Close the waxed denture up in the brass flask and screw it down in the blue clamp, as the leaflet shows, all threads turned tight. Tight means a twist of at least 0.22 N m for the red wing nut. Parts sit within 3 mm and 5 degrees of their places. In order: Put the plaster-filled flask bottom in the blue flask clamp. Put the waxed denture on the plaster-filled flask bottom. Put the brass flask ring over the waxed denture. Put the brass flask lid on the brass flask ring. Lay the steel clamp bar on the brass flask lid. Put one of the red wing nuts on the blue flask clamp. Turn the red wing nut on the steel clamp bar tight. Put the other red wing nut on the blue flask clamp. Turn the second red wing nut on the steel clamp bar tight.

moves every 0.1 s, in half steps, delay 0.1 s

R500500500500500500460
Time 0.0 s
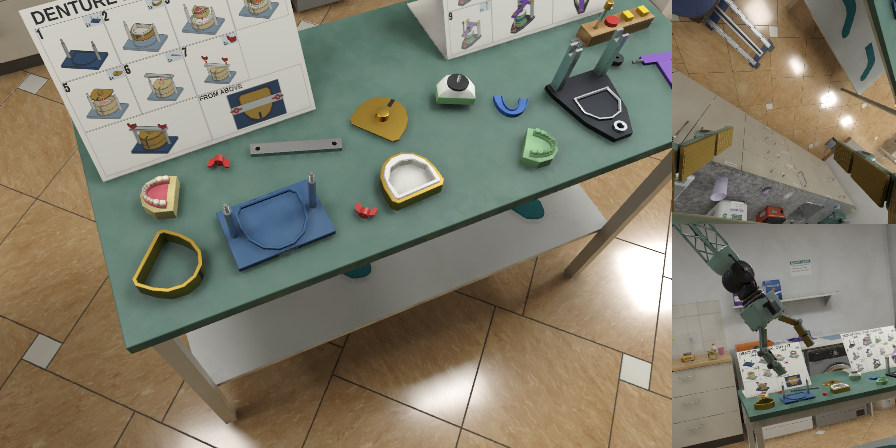C560 R503618200547588505547470583176e391452176

R503504512500504502460
R505510530500510504460
R509522560500518506460
R512532586500524508460
R517538605502530510471
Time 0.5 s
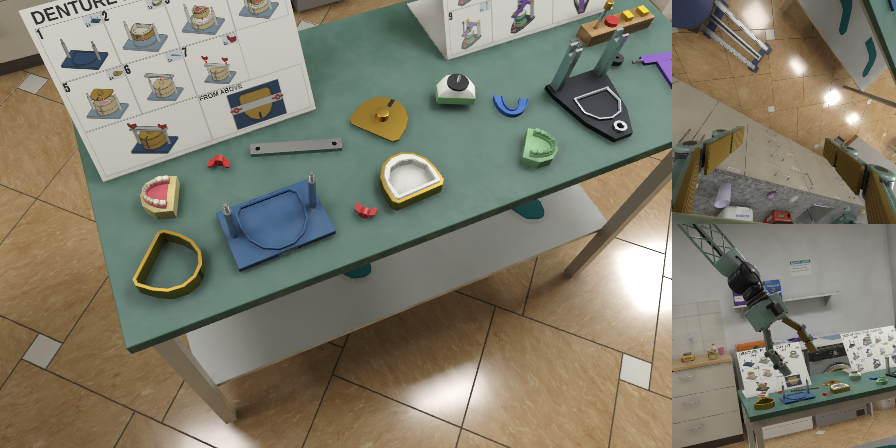C560 R504621208545589502555471578139e394453180

R520542615505534512500
R518544619507534512500
R518546621507534512500
R518544619509534512500
R518544619510534509500
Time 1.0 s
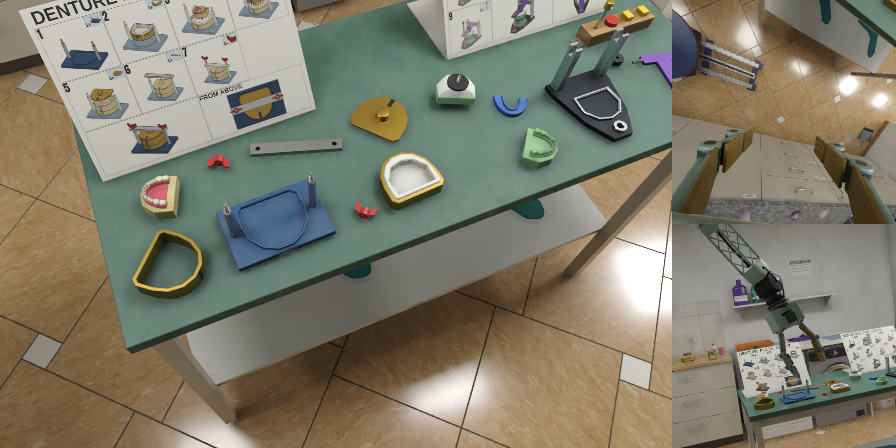C560 R508632238534594491579477556117e409464202

R518544621512534509500
R518546621512534509500
R520544621512536507500
R520544619514536507500
R520544621516536505500
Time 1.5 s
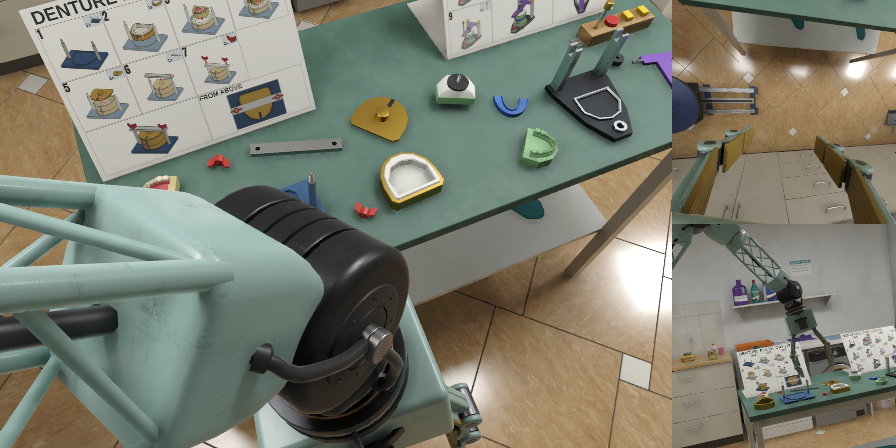C560 R512642266523597489594481528117e422480223

R520546617516534505500
R520546619516534503500
R520544621518534503500
R522544619518536501500
R522544619518536501500
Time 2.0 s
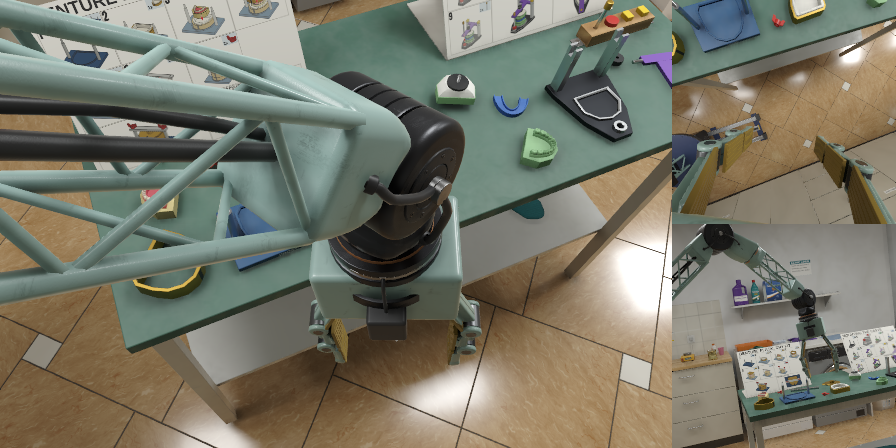C560 R517654300513599494599486491117e432499241

R522546619518536499500
R522544619520536499500
R522542621520538497500
R524544621520538495500
R522546621520536495500
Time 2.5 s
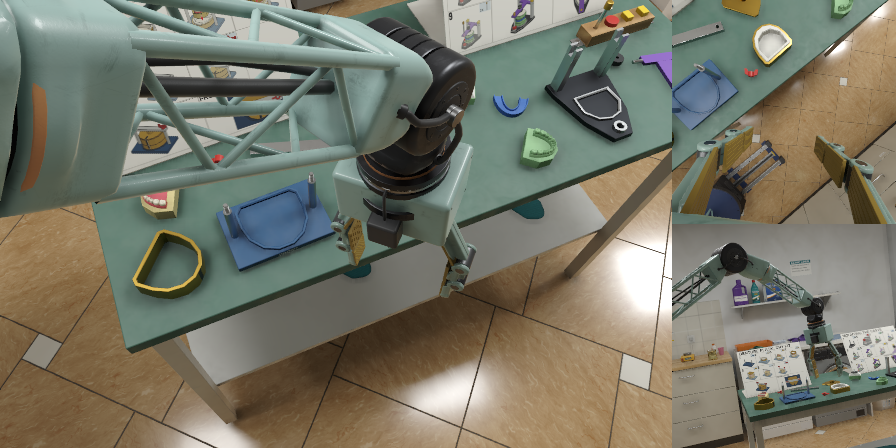C560 R521665331511599501590491456117e438520257

R522544619520536493500
R524544619520536491500
R522544621520538491500
R524544621519538489500
R526544619517538489500
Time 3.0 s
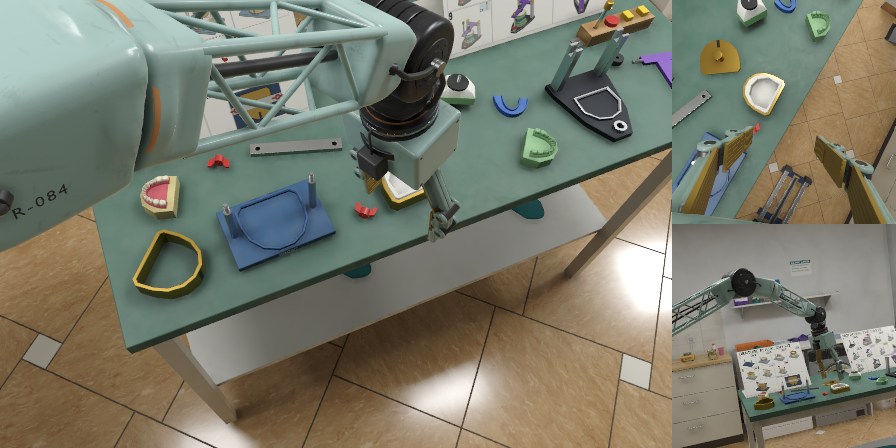C560 R525677362515599508569495428117e440544273

R523540609515534489500
R521536597515530489500
R520526575513522487500
R517518555511516489500
R514510533508510492500
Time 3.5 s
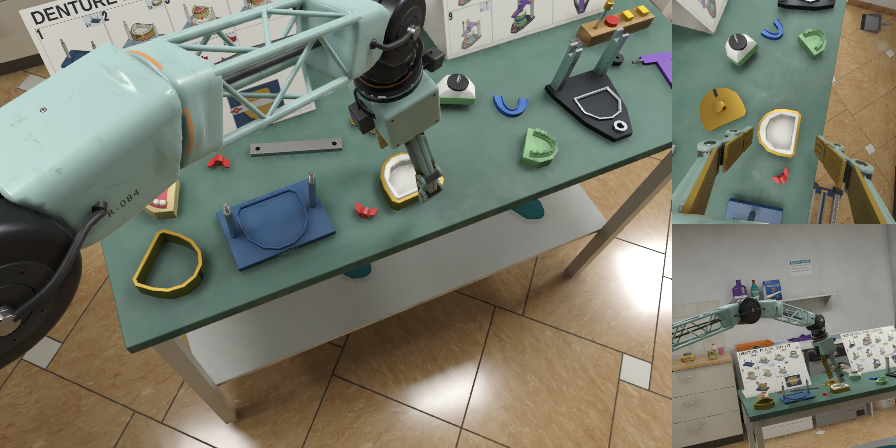C560 R529685386523597511547499412117e438574286

R511504513
hold
hold
hold
hold
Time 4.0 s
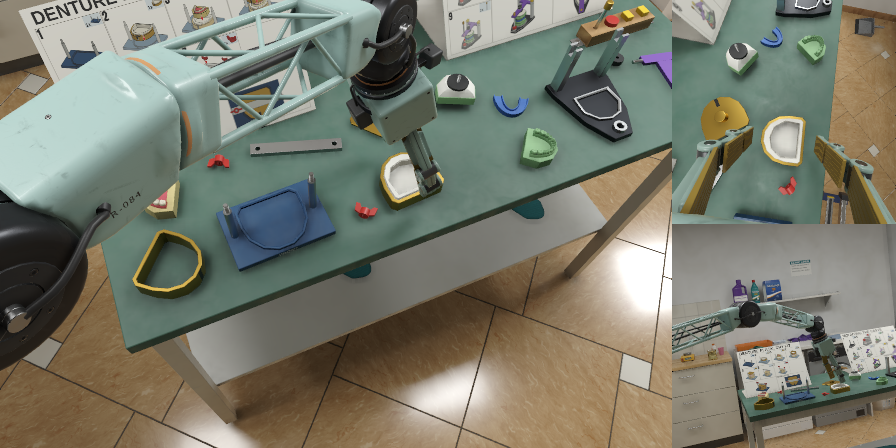C560 R530686389526596513544500410117e437578288

hold
hold
R502518500
R502538502
R502546502
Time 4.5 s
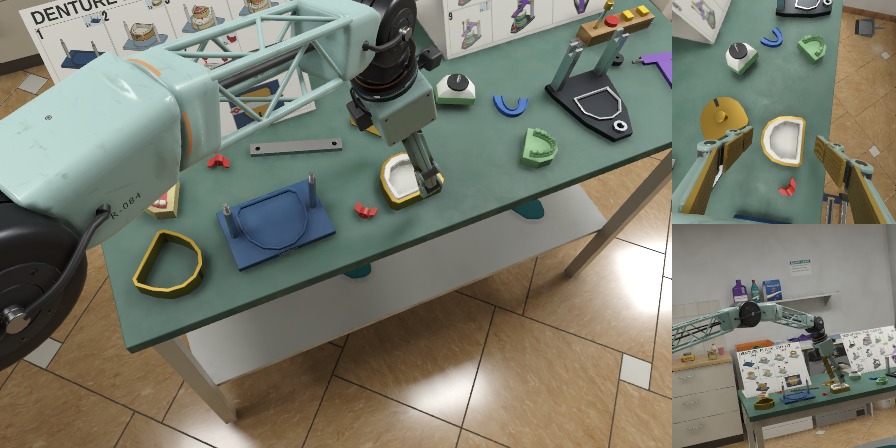C560 R530688389527596513544500410117e437578288

R502538502502500500500
R504524502
R504524502
R502518502
hold
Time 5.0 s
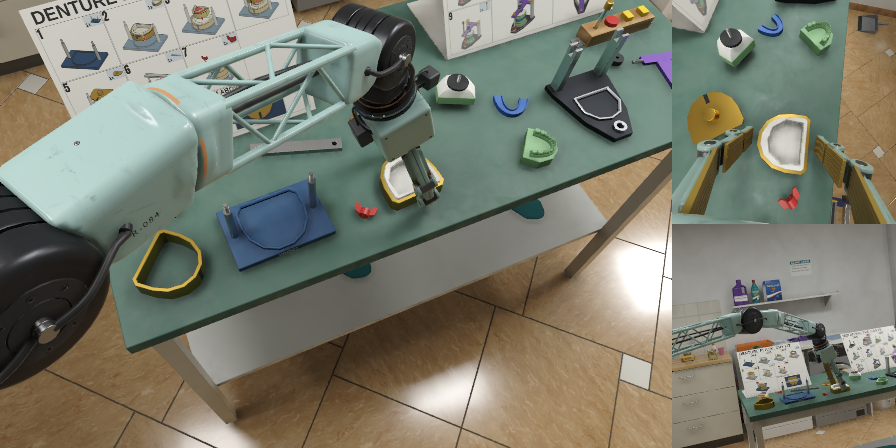C560 R531697389526596513544500410117e438585288

hold
R500498500500500500466
R500500500
hold
hold
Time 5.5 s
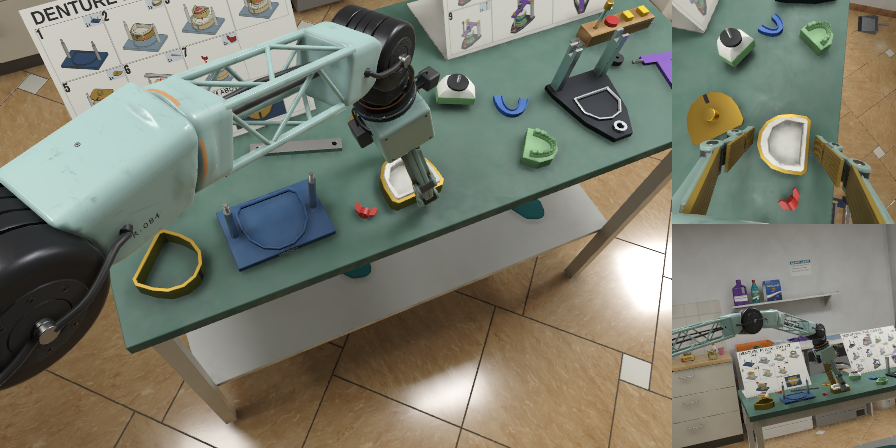C560 R531697389526596514544500410107e438585288

hold
hold
hold
hold
R500474500
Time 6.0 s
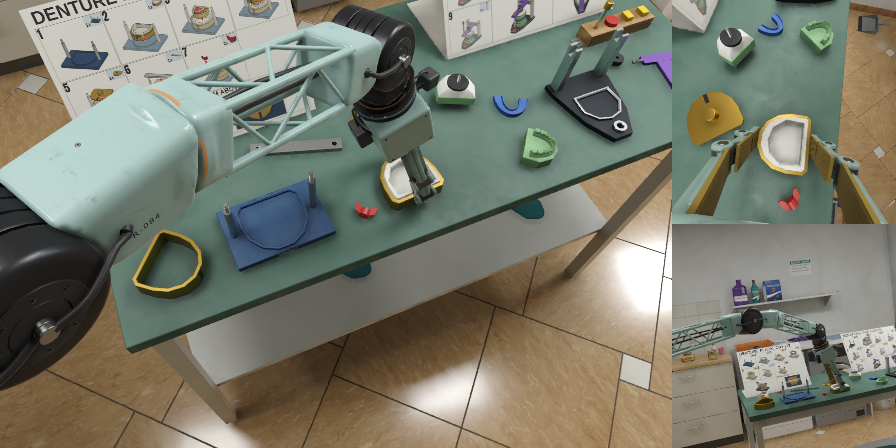C560 R531697389526596514544500410094e438586288

R500446500
R500406500
R498380498500498500500
R496368498500494500500
R490368494500484500500
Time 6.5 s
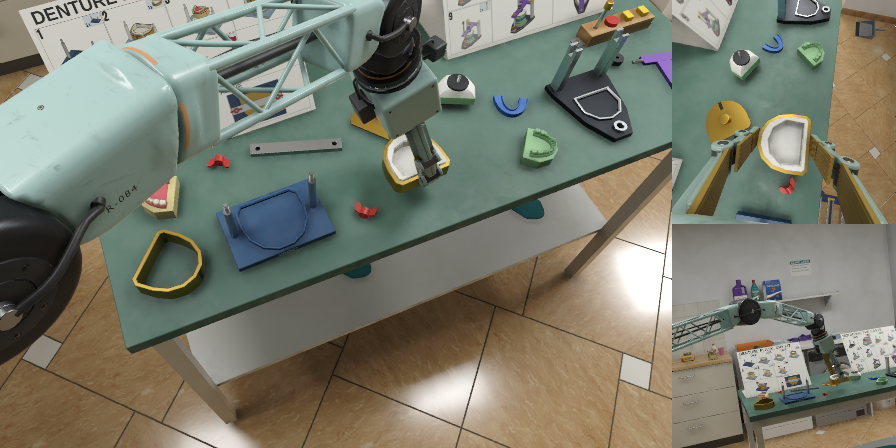C560 R531680389526595514545501411094e437575287

R478404491498464500500
R465442486498446500500
R457476482500436500500
R455486480500434502500
R455492482498434504500
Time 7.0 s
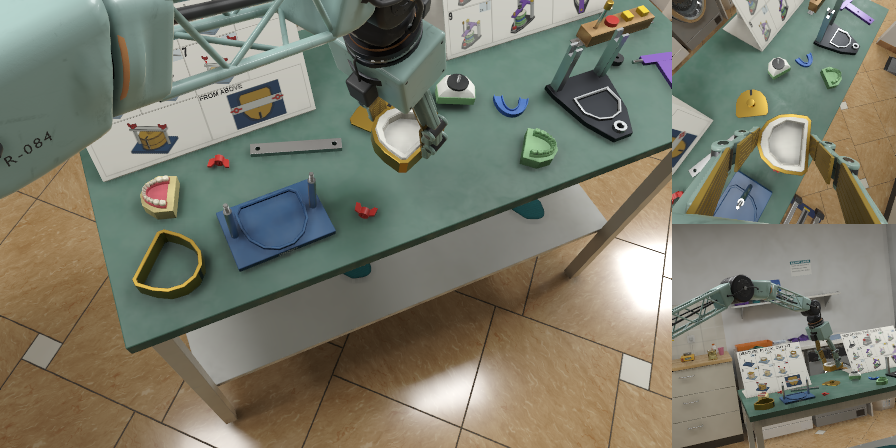C560 R523663386520595524577500436094e435549280

R457498484496434504500
R457498482498432502500
R455498480500430502500
R453496480500430502500
R453496482498430502500
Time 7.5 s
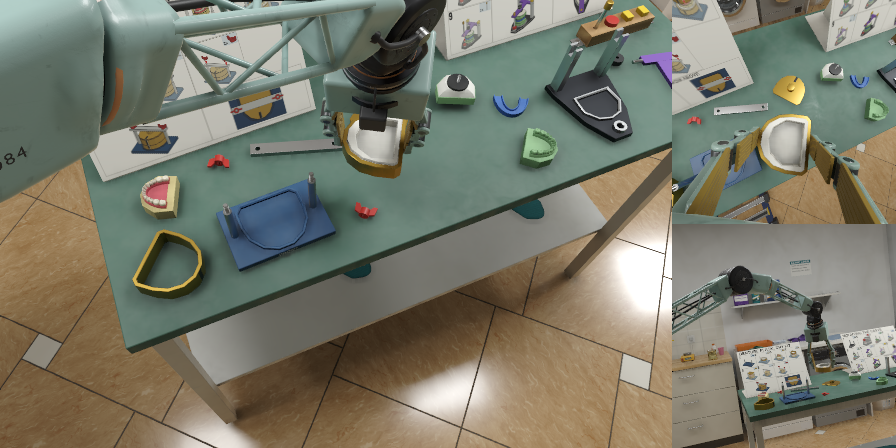C560 R512664382503595530600500492094e437541274

R451498480498424502500
R449498478500420500500
R449498478500418500500
R445498479500416502500
R445500479498416502500
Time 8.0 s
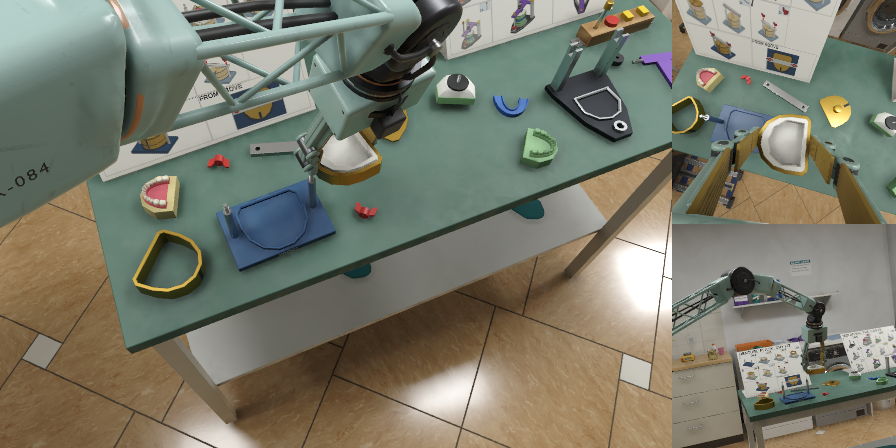C560 R499664377484596525582499558094e439542273

R447502479498416502500
R447500477500416502500
R445498477500414502500
R443500479498416502500
R445500481498418500500
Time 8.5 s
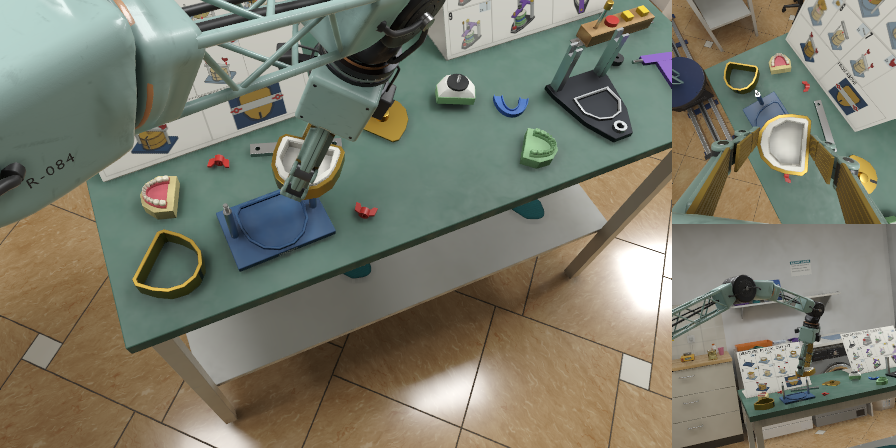C560 R487665371472595509527499596094e438550278

R451500480498424500500
R459498482500434500500
R469498487498450502500
R476496491498466502500
R486498495498482502500
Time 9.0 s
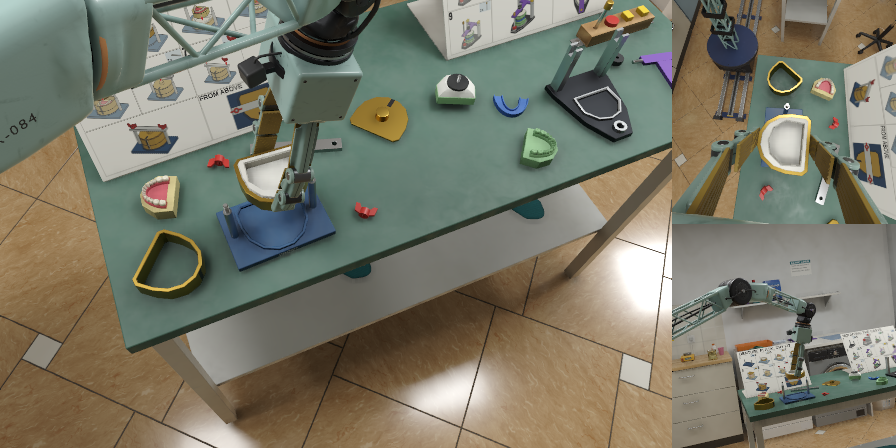C560 R476665367473596489463500593094e431552284

R494496496500492500500
hold
hold
hold
R498516500
R498540500500502500500
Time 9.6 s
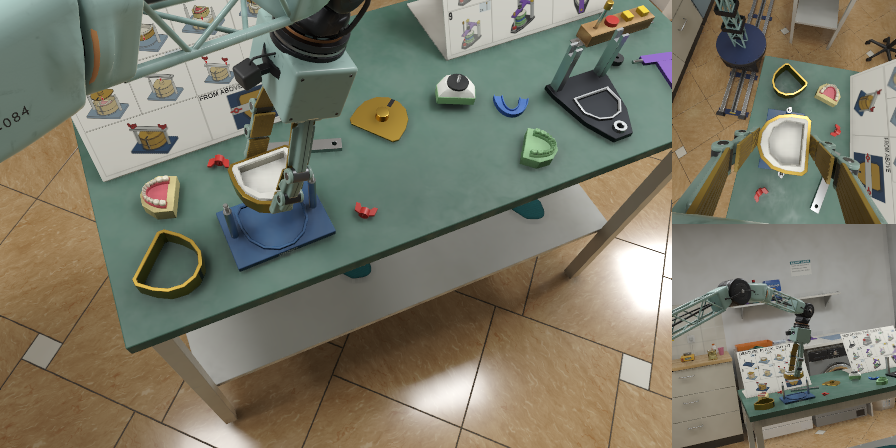C560 R474666366473595487458500591094e430552285

R498562500
R498568500
R500568500
R500564500
R500550500
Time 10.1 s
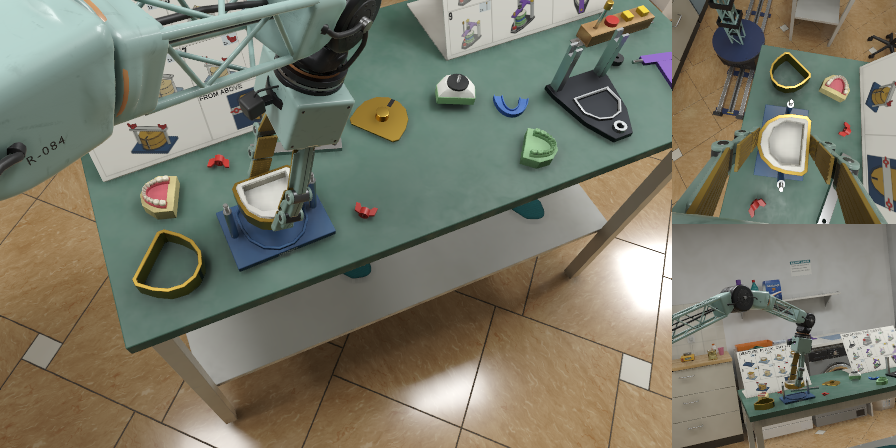C560 R474679366473595487459500591094e431560287

R500534500
R500522500
R500514500
R502510500
R502508500
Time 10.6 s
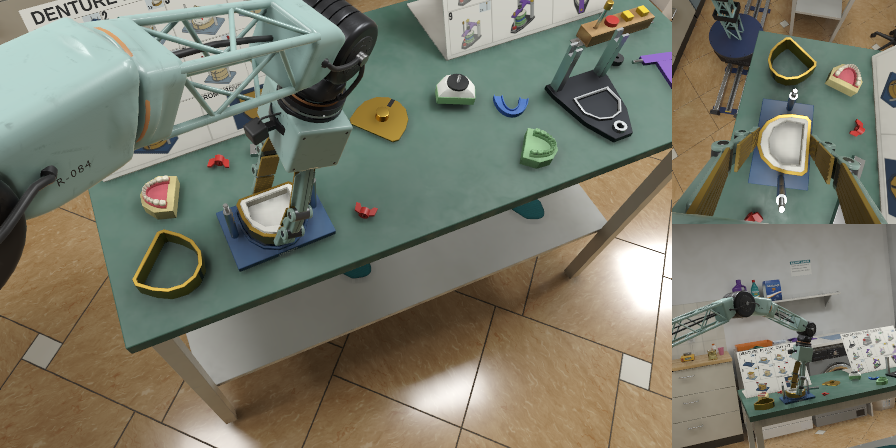C560 R474692366473595487459500591094e432566289

R500504500
hold
R502500500
hold
hold
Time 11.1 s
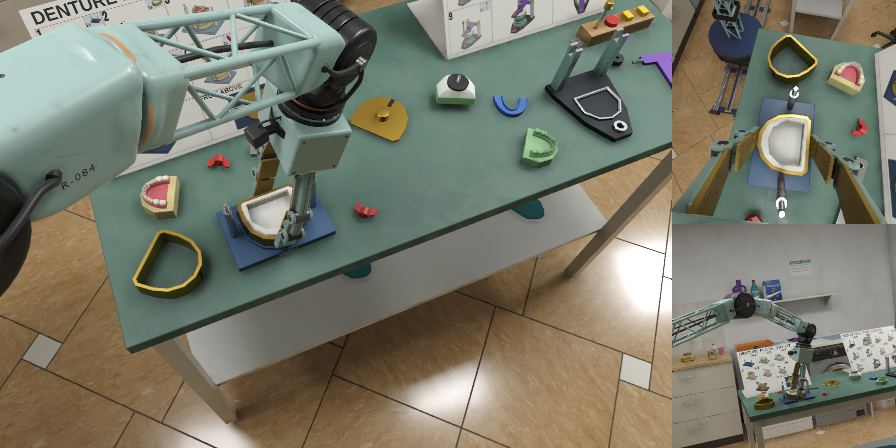C560 R474693366473595487459500591094e432568289

R500486500
R500478500
R500470500
R502472500
R500482500
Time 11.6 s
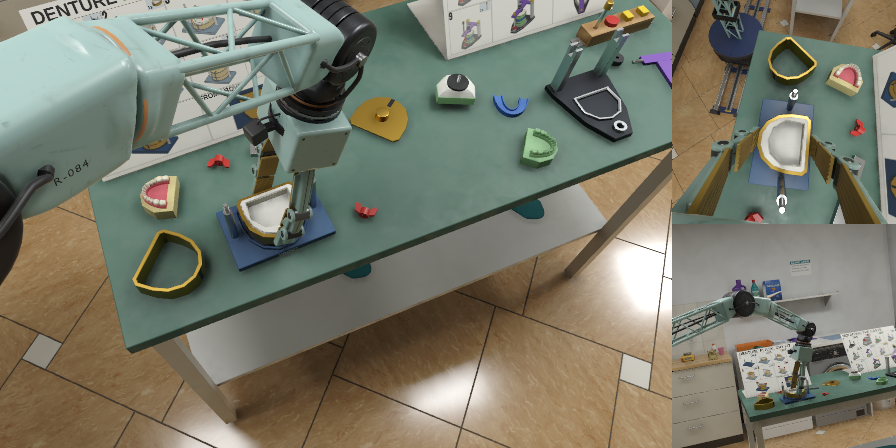C560 R474691366473596488459500591094e432565288

R500490500
hold
hold
R500502500500500502500
R500510500500498502500
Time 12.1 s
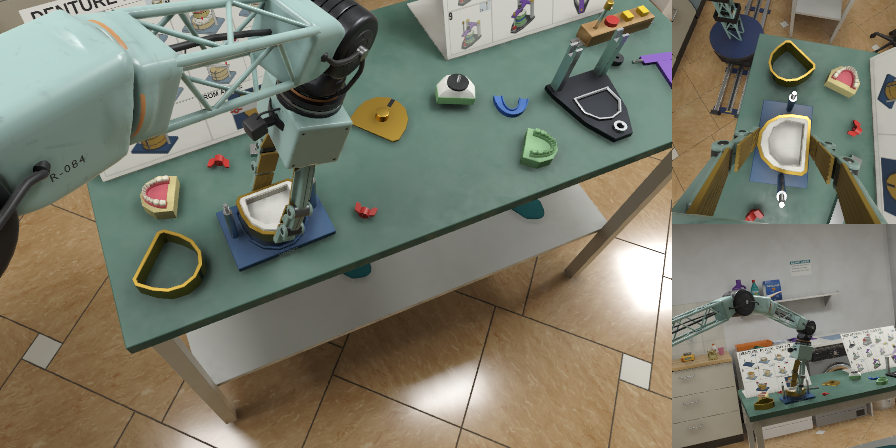C560 R474689366473595488459500591094e432564288

R500514500
R500510500
R500506500500500500500
R500506500
R500504500
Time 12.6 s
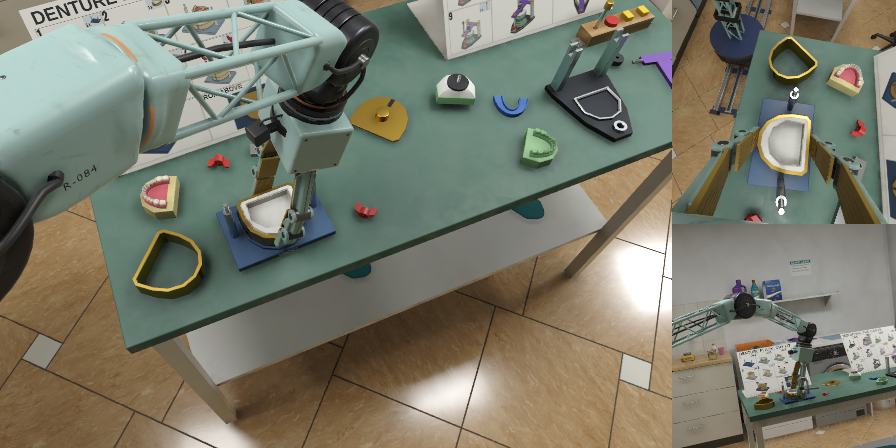C560 R474693366472595487458500591094e432568289

hold
hold
R500502500500500500513
hold
hold
hold
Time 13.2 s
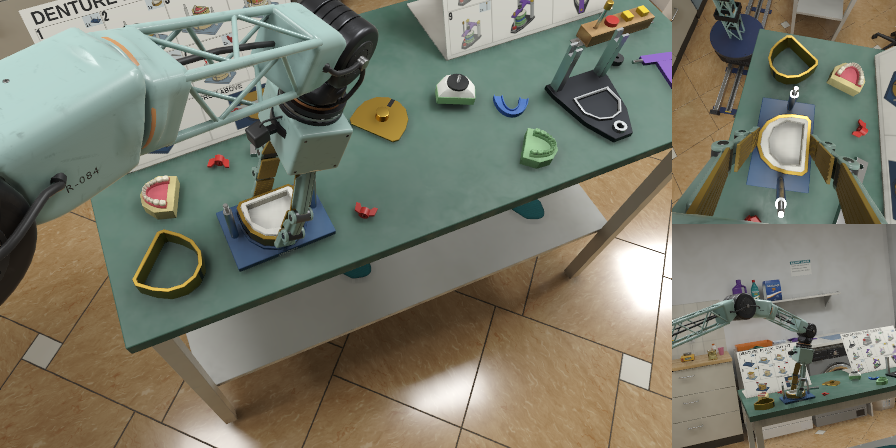C560 R474693366472595487458500591094e432569289

hold
hold
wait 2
R500474500
R500444500
R498408500
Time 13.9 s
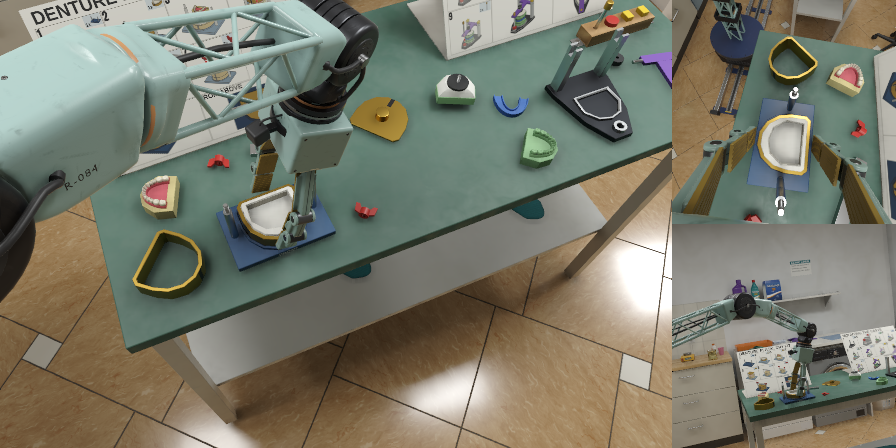C560 R474691366472595487458500591108e432568289

R494398500502502498490
R478412505504504490500
R464438508507506482500
R454456510507508478500
R448468511509510474500
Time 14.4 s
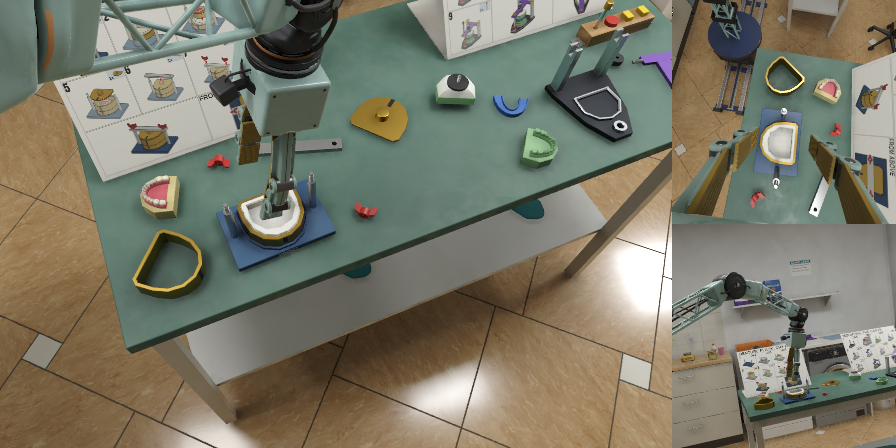C560 R469671367480598492461500592098e425545285

R441484513512510465500
R429500516512512461500
R425506516512512459500
R427506516512512457500
R429504516510512459500
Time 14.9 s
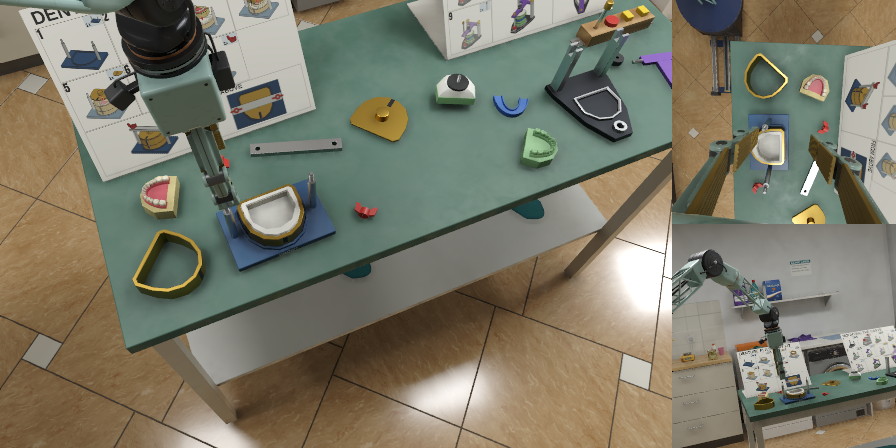C560 R453669370510599503471500596098e403518282

R435504515508512464500
R441506515506510468500
R443508513504510468500
R441504513504510468500
R441506515504510466500
